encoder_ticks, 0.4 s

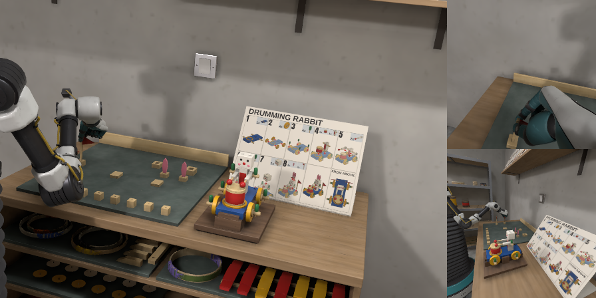R joints 18 20 108 19 -71 45, 569 -295 117, 32 41 -85, 87 -48 10, 0, tips 15 39 124, 16 55 126, 6 44 70, -10 40 61, -21 40 55. Torso joints 343. Base. Camera -1169 -527 690, 94 -14 -32, -12 -99 9
2253,2277,3281,2268,1235,2554,0,15,39,124,16,55,126,6,44,70,-10,40,61,-21,40,55,343,0,0,2048

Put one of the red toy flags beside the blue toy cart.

2299,2361,3299,2382,1170,2576,1,16,48,121,18,44,122,6,44,66,-10,40,58,-21,40,53,343,0,0,2048
